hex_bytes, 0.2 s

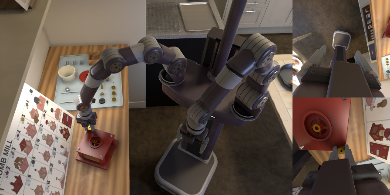R -299 1179 732, -1 100 1, -100 -1 9, 24. L 187 956 518, 0 100 0, -85 0 53, 94. Base. Camera 1292, 0 78 62, 100 0 0

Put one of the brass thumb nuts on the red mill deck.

7FF80180080F80DDA1CD2800800800800800800000800800800
